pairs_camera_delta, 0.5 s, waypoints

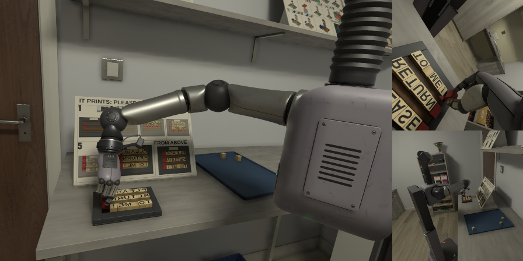R -226 172 596, -31 91 29, 36 39 -84, 7, tips 12 26 104, 13 53 105, 6 38 52, -8 36 47. Base. Camera 379, 10 -97 -23

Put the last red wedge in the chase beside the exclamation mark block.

position x=-1 y=+15 z=+2 rotation rx=-2.1 ry=+0.1 rz=-0.6 grip=-7 thumb thumb_x=+1 thumb_y=+11 thumb_z=-3 index index_x=+2 index_y=-11 index_z=-3 middle middle_x=+0 middle_y=+0 middle_z=+0 ring ring_x=+0 ring_y=+0 ring_z=+0 | base forward=+0 left=+0 turn_left=+0.0
